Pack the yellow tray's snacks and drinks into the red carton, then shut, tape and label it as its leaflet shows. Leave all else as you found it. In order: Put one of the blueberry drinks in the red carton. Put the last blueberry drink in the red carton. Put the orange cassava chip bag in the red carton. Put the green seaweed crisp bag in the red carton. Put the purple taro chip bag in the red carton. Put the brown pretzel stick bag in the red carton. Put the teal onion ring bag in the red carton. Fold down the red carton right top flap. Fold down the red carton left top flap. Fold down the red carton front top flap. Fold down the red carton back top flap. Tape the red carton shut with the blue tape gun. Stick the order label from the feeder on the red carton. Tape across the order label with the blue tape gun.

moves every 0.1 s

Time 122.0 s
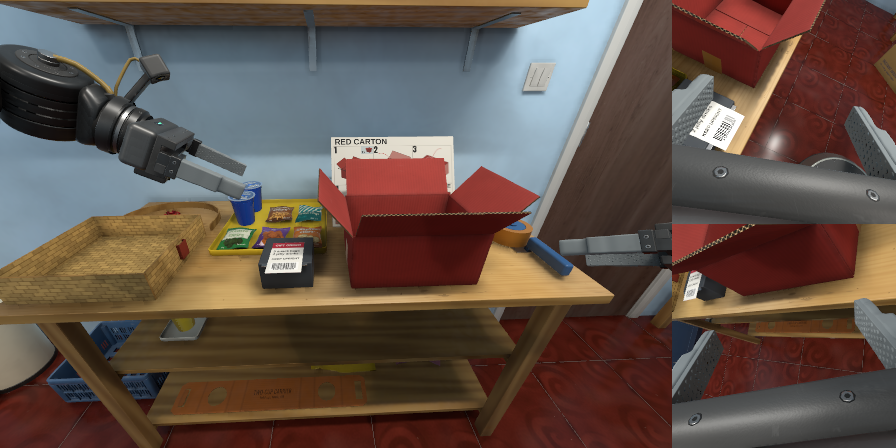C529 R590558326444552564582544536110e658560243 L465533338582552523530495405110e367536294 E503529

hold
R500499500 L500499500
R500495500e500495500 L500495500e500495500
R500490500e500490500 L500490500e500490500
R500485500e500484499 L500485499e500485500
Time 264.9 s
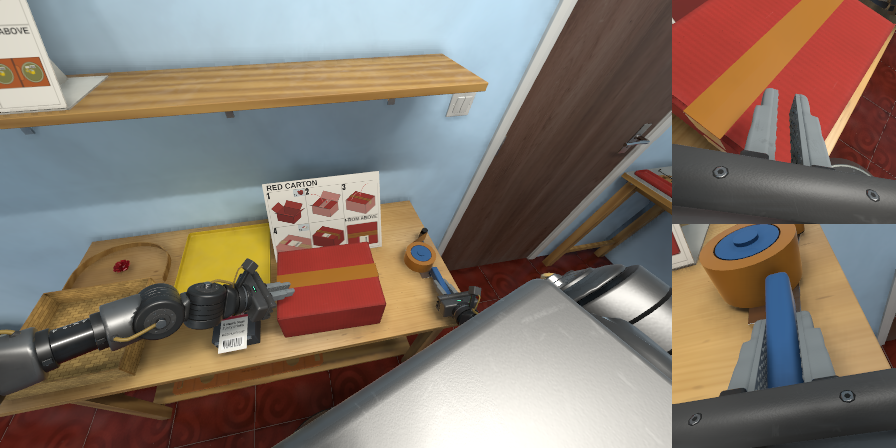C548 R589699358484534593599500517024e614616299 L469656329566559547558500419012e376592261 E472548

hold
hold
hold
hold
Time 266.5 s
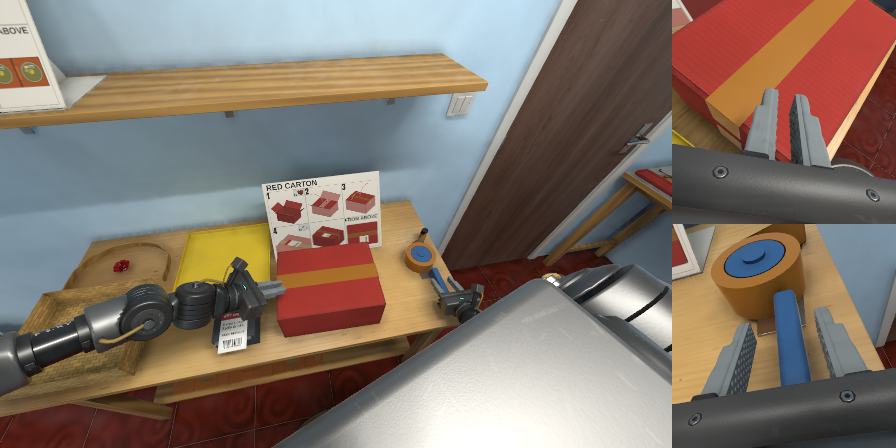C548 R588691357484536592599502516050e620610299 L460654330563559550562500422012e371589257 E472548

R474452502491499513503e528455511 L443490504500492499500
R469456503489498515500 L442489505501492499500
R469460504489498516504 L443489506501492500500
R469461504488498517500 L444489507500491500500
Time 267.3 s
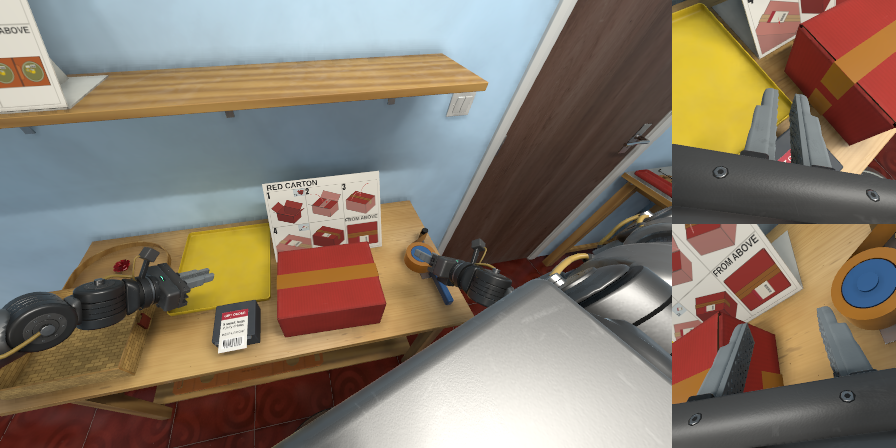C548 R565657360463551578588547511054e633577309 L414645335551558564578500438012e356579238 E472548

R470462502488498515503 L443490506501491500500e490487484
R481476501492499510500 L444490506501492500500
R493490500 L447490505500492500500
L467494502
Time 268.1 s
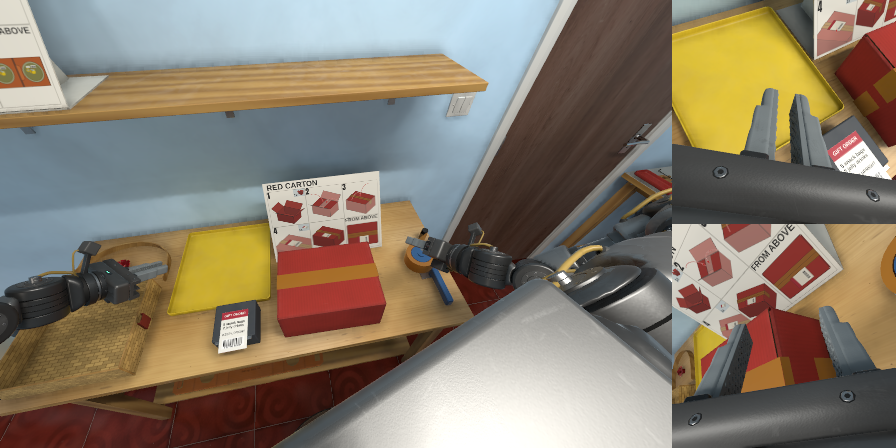C548 R557647360455553571580560506057e635567310 L388641337541557571586500449012e351574231 E472548

hold
hold
B496500504
B484500514
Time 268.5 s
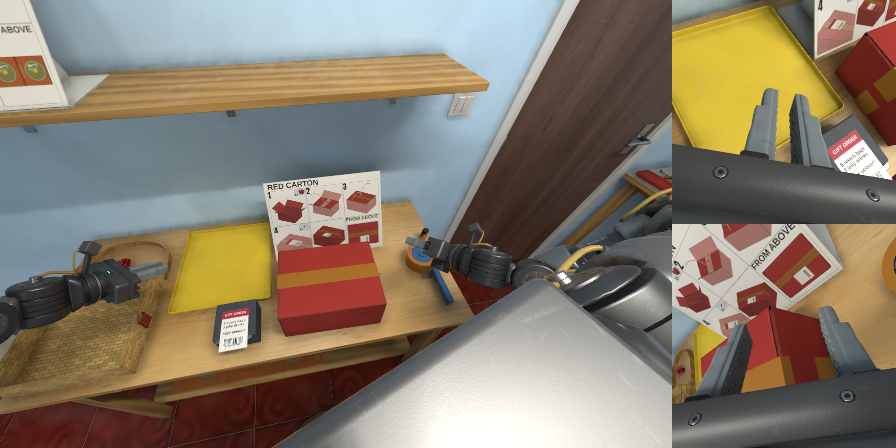C548 R557647360455554571580560506057e636567309 L388641337541558570586500449012e352574231 E472548

B468499529
R500497495 L501496494 B456498540
L500495491501499500500 B450498545
R500497495501499500500 B450498543
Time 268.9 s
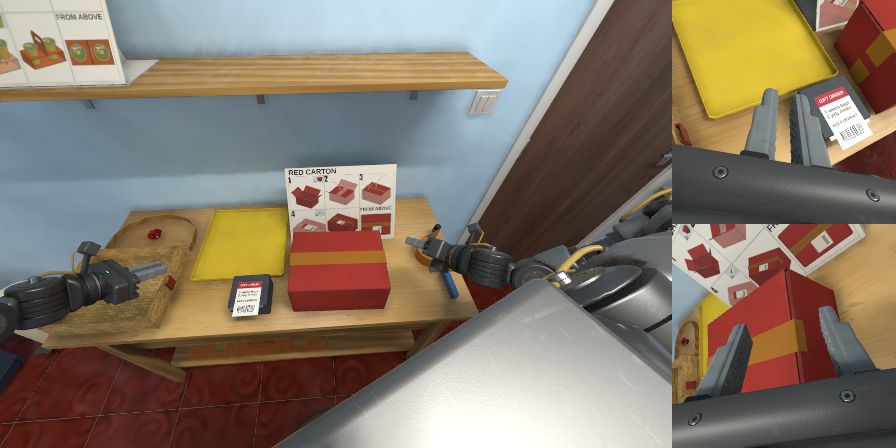C548 R557647361455553571580560507057e636568311 L388641337541557571587500450012e351574237 E472548

B457499537
R501503505 B471499526
L501503507 B487500512
R500503505 L500503507
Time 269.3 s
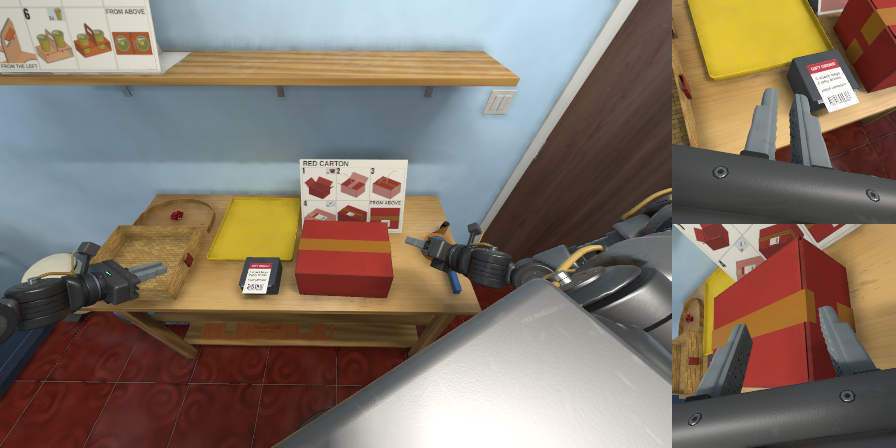C548 R556647361454553571580560507057e634568311 L388640337541557571587500450012e351574231 E472548

hold
hold
hold
hold
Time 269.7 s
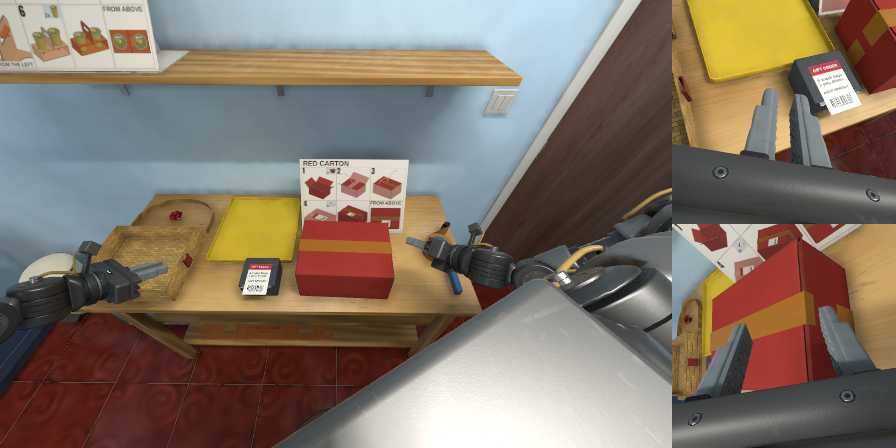C548 R557647360454553571580560507057e635567310 L388641337541557571587500450012e352574231 E472548

hold
hold
hold
R478500502496501503500
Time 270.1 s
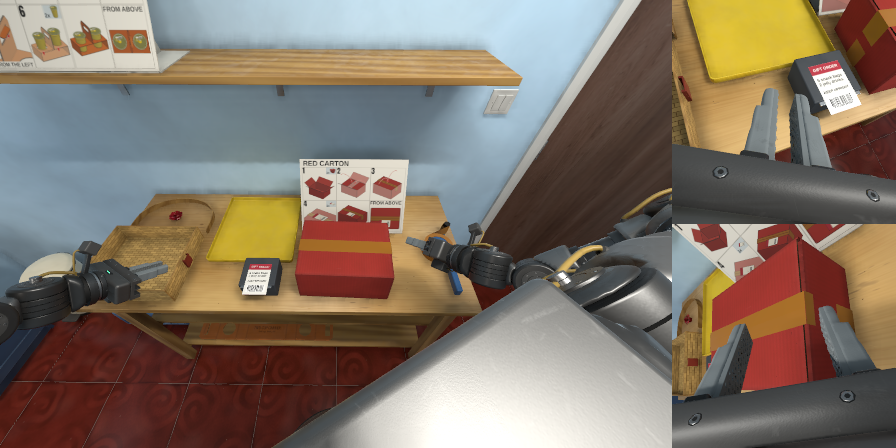C548 R557647360454554571580560507057e635567309 L388641337541557571587500450012e352574230 E472548

R457500503492503506500
R445499504491504508500
R445500505491504508500
R444500506490503508500
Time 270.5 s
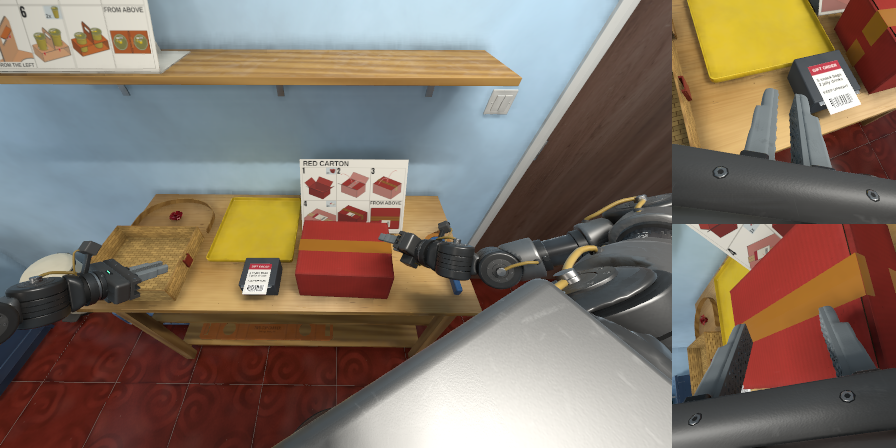C548 R535647362451557566573568495057e629578315 L388641337541557571587500450012e352574231 E472548

R445500506490503508500
R446500504490504508500
R446500502491504508500
R446500501492505508500e460526523
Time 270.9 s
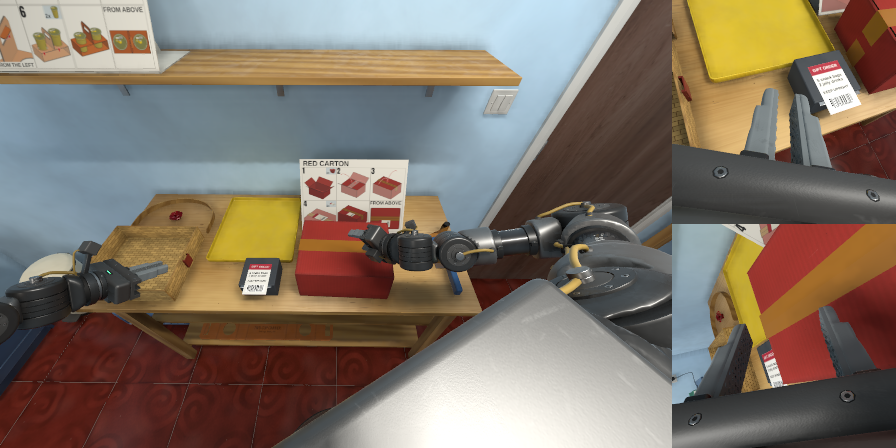C548 R512647364448559562564575481057e617591323 L388641337541557571587500450012e351574231 E472548

R445502499492506508500
R446503497492507507500
R447504494493508506500
R447504492495510506500
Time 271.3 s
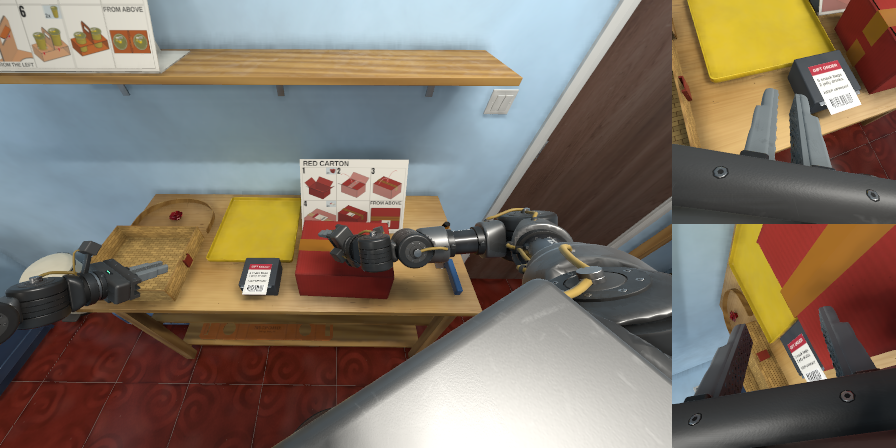C548 R490649363449561561553578467057e598602330 L388641337541557571587500450012e352574230 E472548

R448505489496512506500e443536502
R450507486496513506500e437529503
R451508484497514505500e427514512
R455509482498514503500
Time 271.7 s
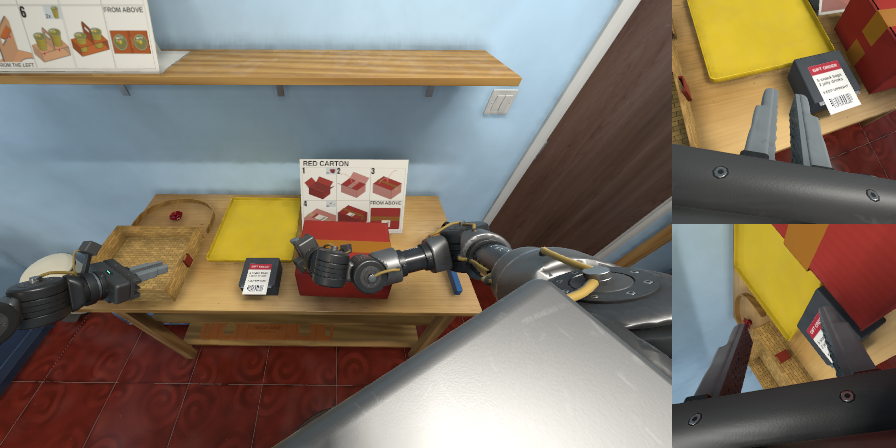C548 R469652357456560567540580454057e572614333 L388641337541557571587500450012e351574231 E472548

R460509482499514502500
R462510482500515502500
R460511480500516503500
R459513478500517503500
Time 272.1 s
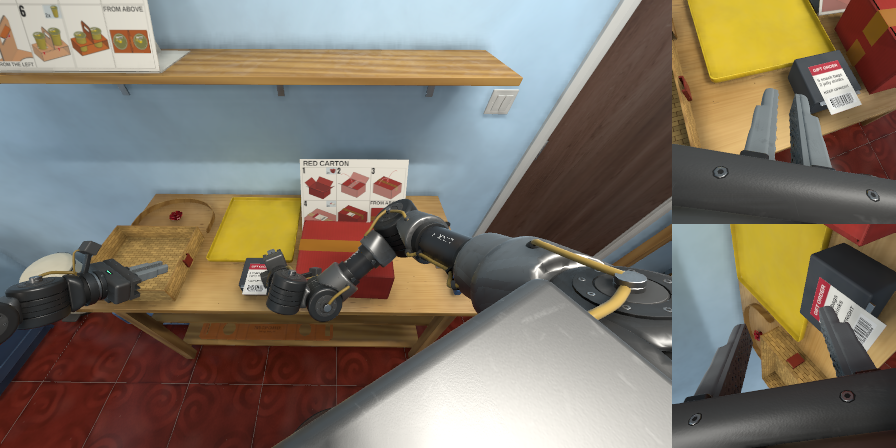C548 R453656349468559574526581447057e536605339 L388641337541557571587500450012e352574230 E472548

R460517476499518502500
R464523476499519501500
R469529476500519501500
R474535478500519501500
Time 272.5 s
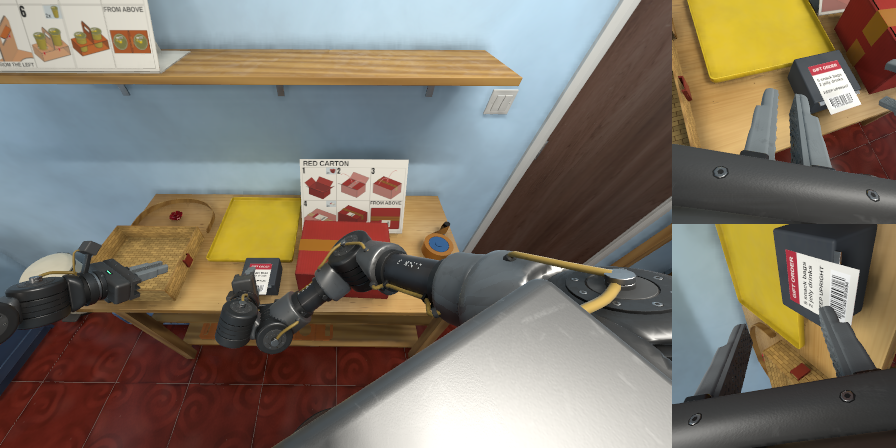C548 R438666340488559580509581442057e511612322 L388641337541557571587500450012e352574231 E472548

R478539478500519501500
R487531483500514500500
R495516491e487509468
hold
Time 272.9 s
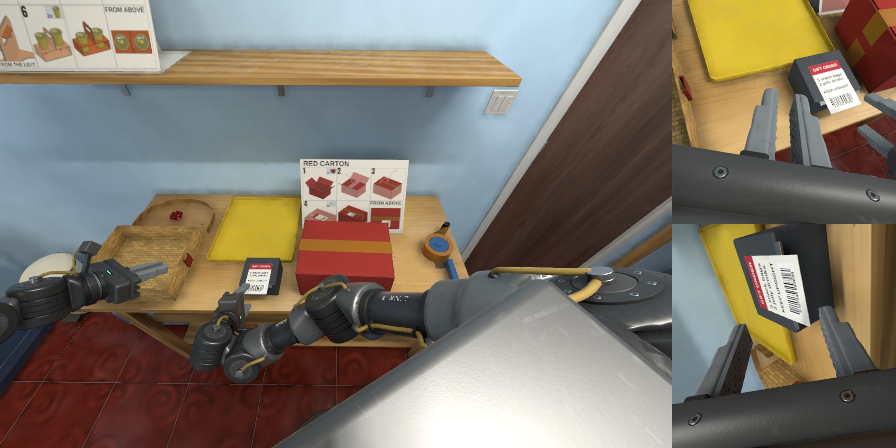C548 R434676335501558581499581442057e500621301 L388641337541557571587500450012e352574231 E472548

R502501501
R502500501499500500500
hold
hold
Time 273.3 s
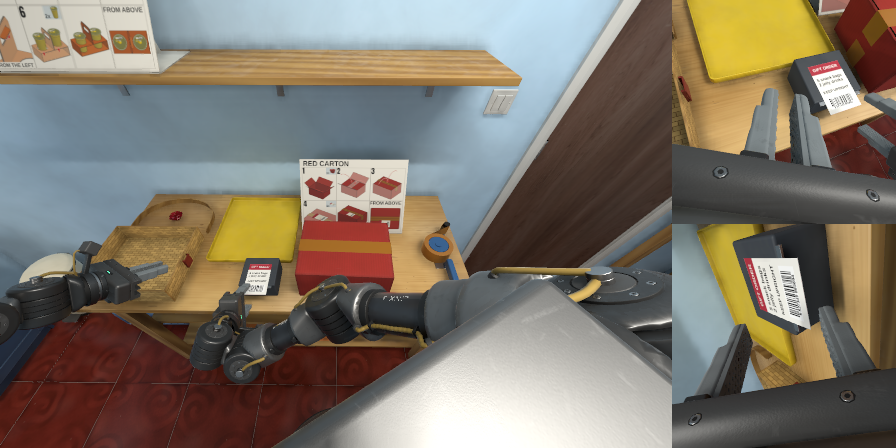C548 R434676334501559581499581441057e500621300 L388641337541557571587500450012e352574231 E472548

hold
R500500500
hold
R501500500
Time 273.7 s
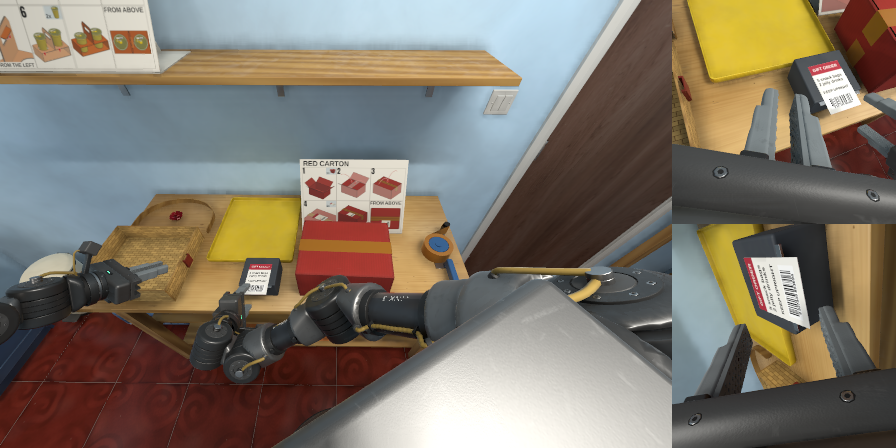C548 R434676334501559581499581441057e500621300 L388641337541557571587500450012e352574231 E472548

R501500500
hold
hold
R501508509
R502516518
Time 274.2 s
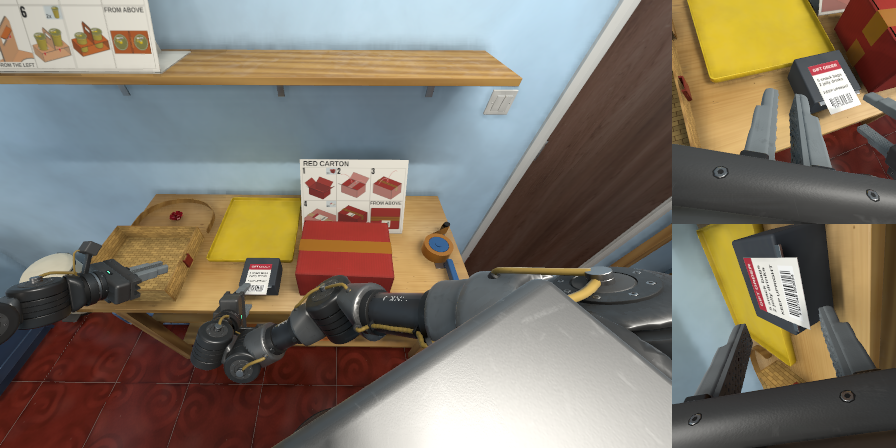C548 R434677336501559581499581441057e501621300 L388641337541557571587500450012e352574231 E472548

R503519522
R502516522
R501512520e503502503
R500507517
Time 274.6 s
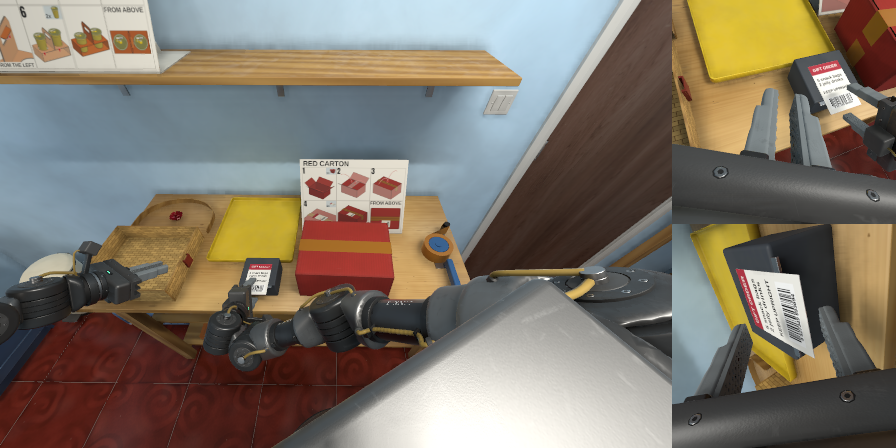C548 R435684344501559581499581441057e502623298 L388641337541557571587500450012e352574231 E472548

R500503511
hold
R501500500
R501499499500500500496
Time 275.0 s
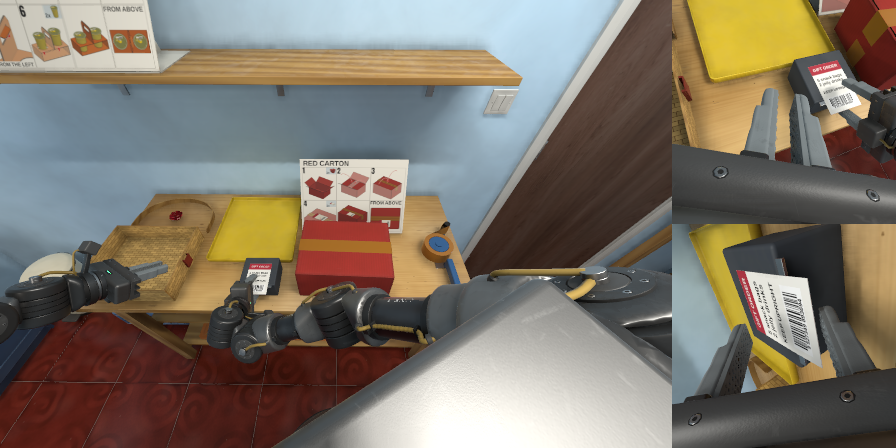C548 R434685347501559581499581441057e502623298 L388641337541557571587500450012e352574231 E472548

hold
hold
R500500500500500500496
hold
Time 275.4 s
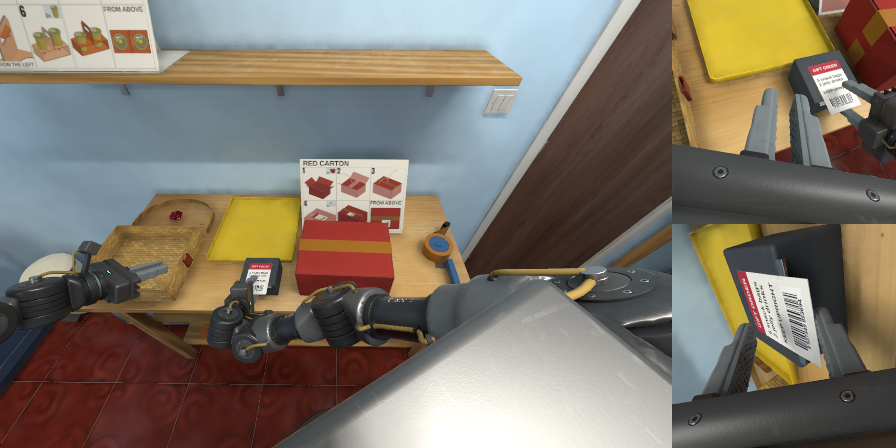C548 R435685347501559581499581441049e502623299 L388641337541557571587500450012e352574231 E472548

R500500500500500500496
hold
R500500501500500500496
hold
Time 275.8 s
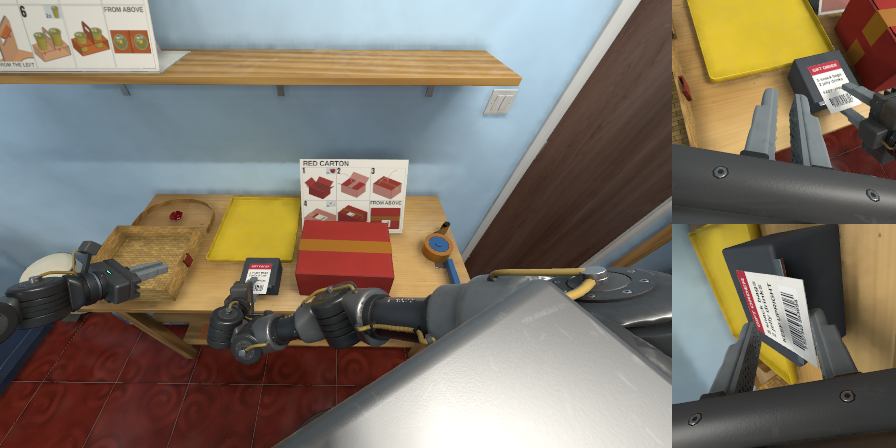C548 R435685347501559581500581441041e502623299 L388641337541557571587500450012e352574231 E472548

R500500502500500500496
hold
R500500503501500500496
hold
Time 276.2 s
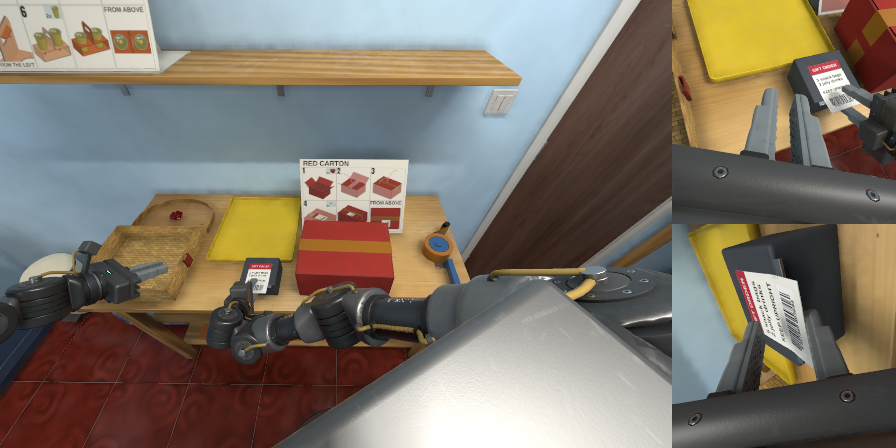C548 R434685347501559580500580441034e502623299 L388640337541557571587500450012e352574231 E472548

R500500503501500501496
hold
R501500504500500500496
hold
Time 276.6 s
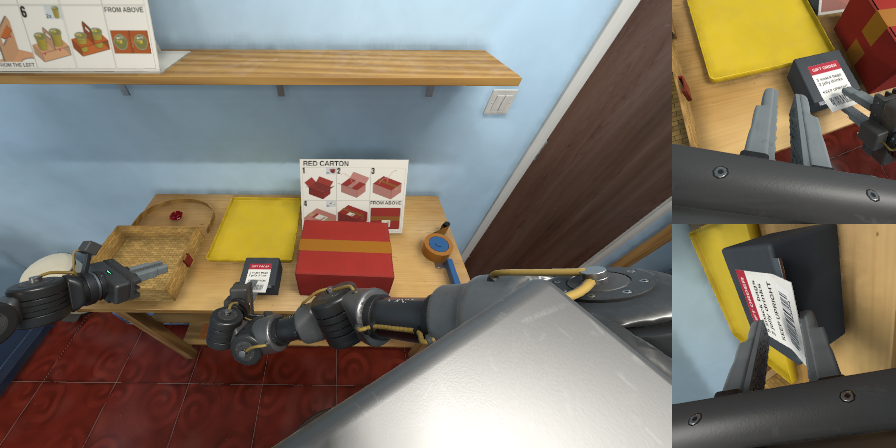C548 R434684346501559581499581441027e502623299 L388640337541557571587500450012e352574231 E472548

R501501504500500500496
hold
R500501501500500500496
hold
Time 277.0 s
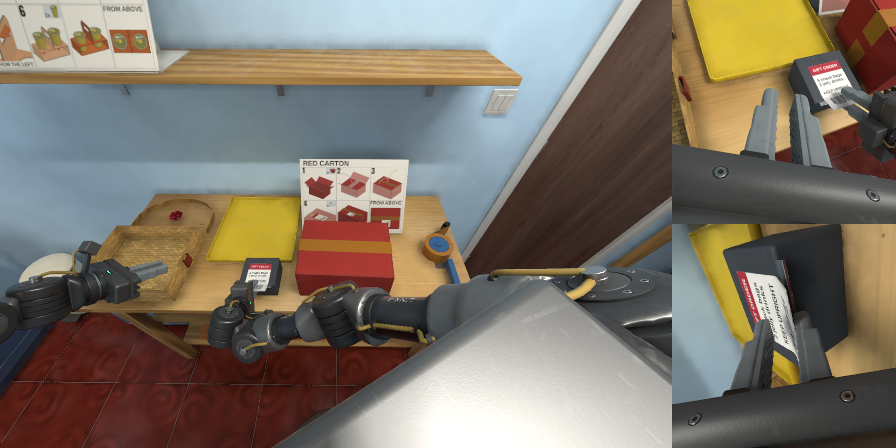C548 R435685347501559580499580441019e502623298 L388641337541557571587500450012e352574230 E472548

R500499499501500500496
hold
R500500500500500500496
hold
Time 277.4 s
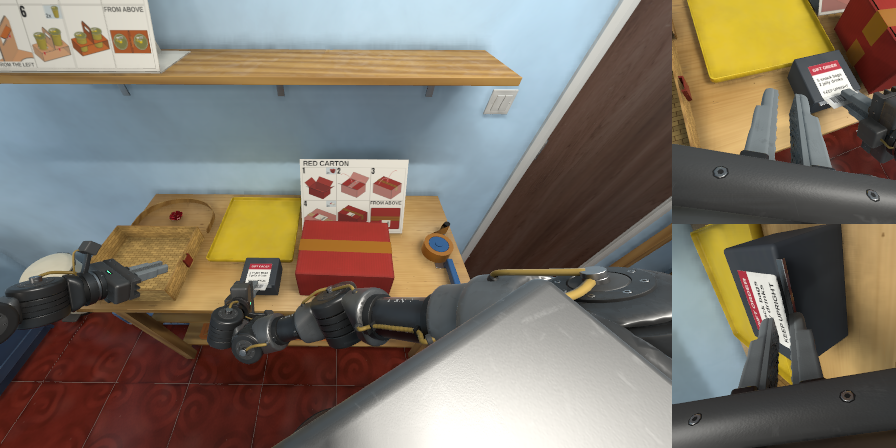C548 R435685347501559581499581441011e502623299 L388641337541557571587500450012e352574231 E472548

R500500500500500500497
hold
R500499500500500500497
hold
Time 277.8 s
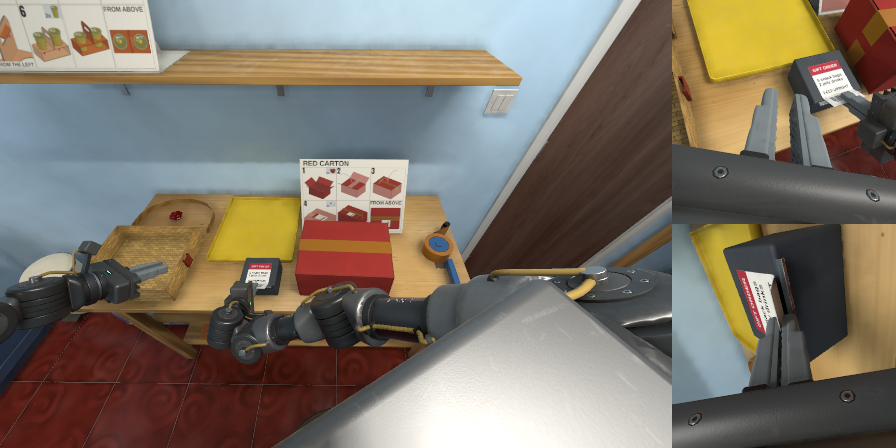C548 R435685347501559581500581441000e502623298 L388641337541557571587500450012e352574231 E472548

hold
R501499500
R501493502
R500485504
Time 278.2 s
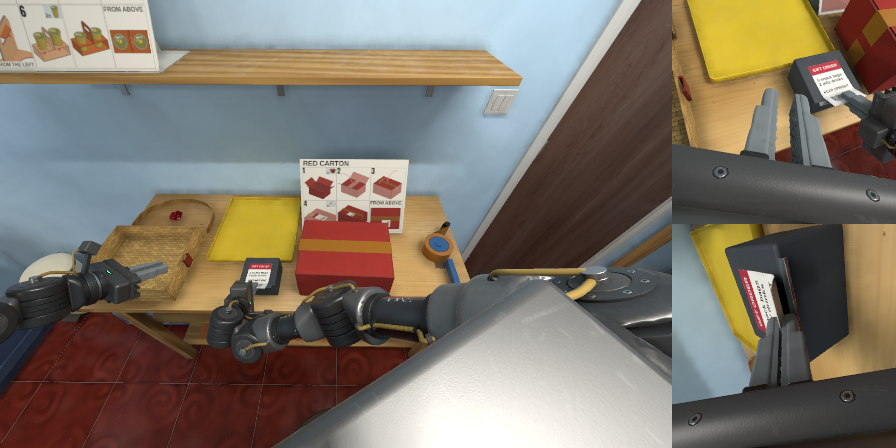C548 R435683347501559581500581441000e503623299 L388641337541557571587500450012e352574231 E472548

R500480506
R500478508
R501477511
R500475511
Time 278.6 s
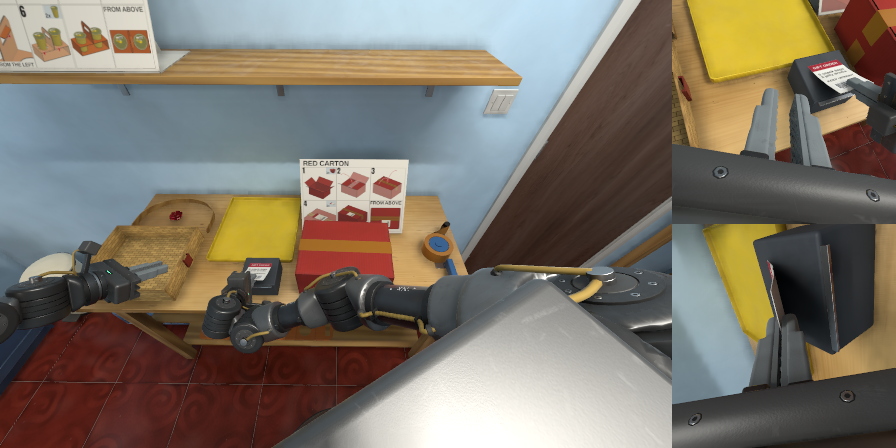C548 R434675350501559581500581441000e504620306 L388641337541557571587500450012e352574231 E472548

R500471509
R500467506
R501464501
R501465498
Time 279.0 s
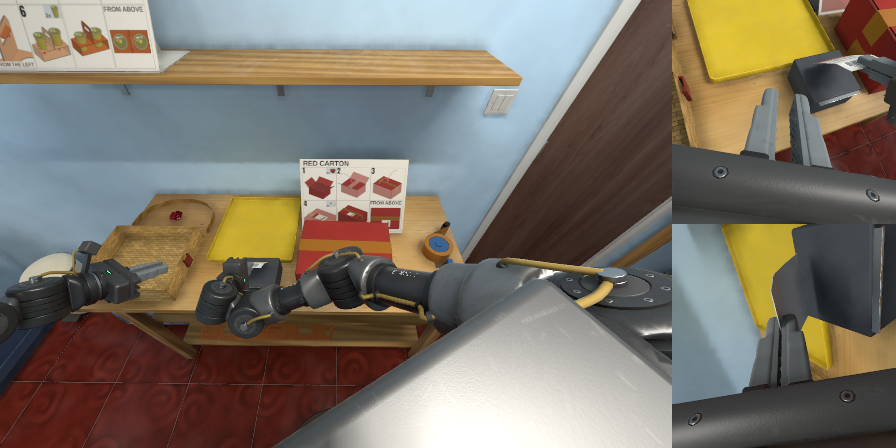C548 R435662353501559581500581441000e505614315 L388641337541557571587500450012e352574231 E472548

R500477497
hold
hold
hold
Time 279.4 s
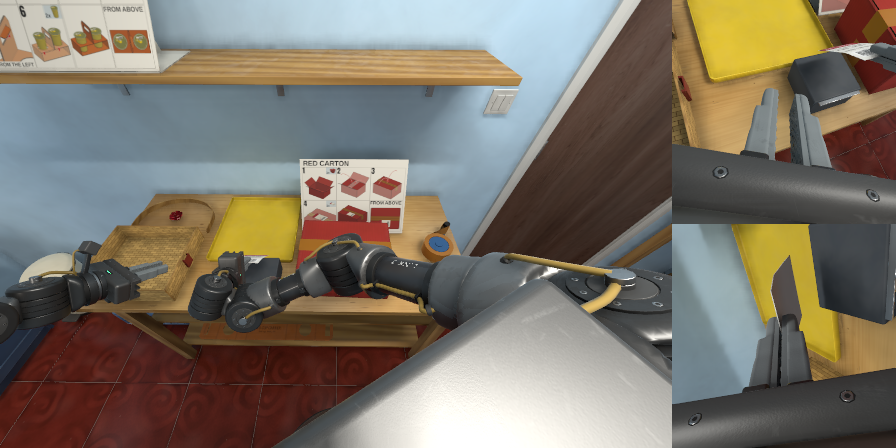C548 R435656352501559581500581441000e505610319 L388641337541557571587500450012e352574231 E472548

hold
R507491504500492500500
R513482508500484500500
R518478511500480500500
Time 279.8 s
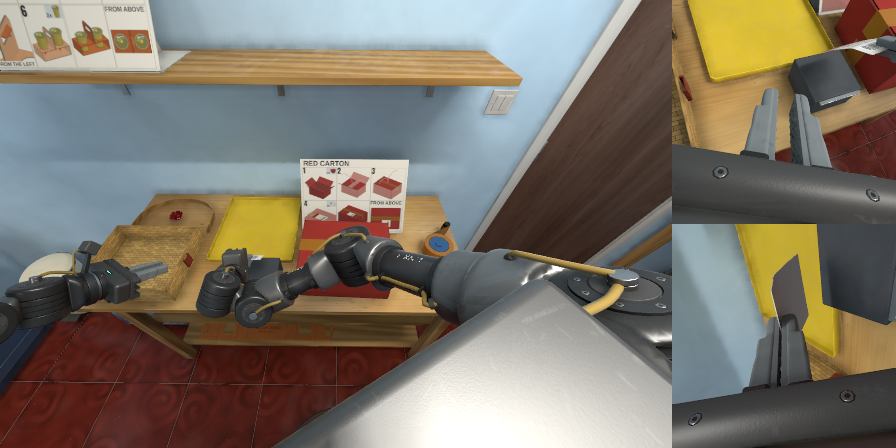C548 R437653354493559581506581441000e512609326 L388641337541557571587500450012e352574231 E472548

R520479510500480500500
R521480509500480500500
R522483508500480500500
R525486506500479500500
